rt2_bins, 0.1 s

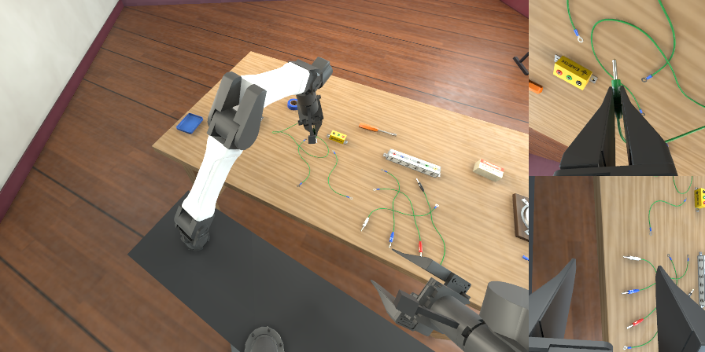R 213 -127 213, 46 52 -72, 86 -6 50, 75. L 561 185 114, 37 -14 -92, -53 78 -33, 7. Camera 12 38 692, 44 29 -85, 55 -84 0

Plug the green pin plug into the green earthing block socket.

0 128 128 128 128 128 128 0 135 125 129 134 119 119 255
